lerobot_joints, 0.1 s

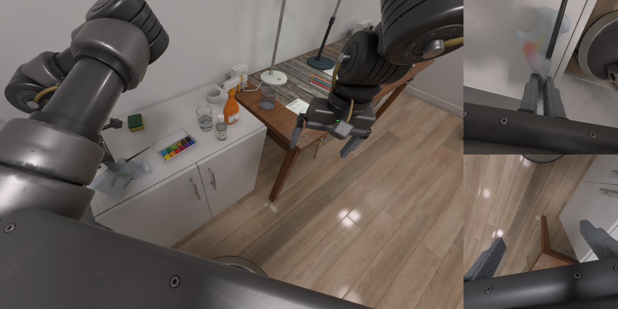R joints 131 17 -115 118 -61 29 -170, 441 -121 287, 0 0 -100, 0 100 0, 110. L joints 105 -1 108 129 67 1 -72, 340 478 129, 0 1 -100, -59 -81 -1, 9. Torso joints 710. Base. Camera 122 18 618, 59 15 -79, 24 -97 0
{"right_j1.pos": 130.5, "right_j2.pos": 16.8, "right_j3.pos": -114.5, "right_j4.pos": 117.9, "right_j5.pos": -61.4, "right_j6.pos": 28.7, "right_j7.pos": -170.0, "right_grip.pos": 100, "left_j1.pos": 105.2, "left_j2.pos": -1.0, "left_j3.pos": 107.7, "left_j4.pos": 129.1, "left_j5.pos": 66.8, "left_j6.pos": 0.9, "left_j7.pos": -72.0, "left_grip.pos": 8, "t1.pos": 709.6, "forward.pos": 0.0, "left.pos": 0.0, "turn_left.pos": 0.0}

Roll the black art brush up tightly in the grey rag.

{"right_j1.pos": 130.5, "right_j2.pos": 16.8, "right_j3.pos": -114.5, "right_j4.pos": 118.0, "right_j5.pos": -61.4, "right_j6.pos": 28.7, "right_j7.pos": -169.9, "right_grip.pos": 100, "left_j1.pos": 101.4, "left_j2.pos": 0.3, "left_j3.pos": 110.3, "left_j4.pos": 123.1, "left_j5.pos": 66.6, "left_j6.pos": -1.4, "left_j7.pos": -67.1, "left_grip.pos": 6, "t1.pos": 709.5, "forward.pos": -0.1, "left.pos": 0.0, "turn_left.pos": 0.0}
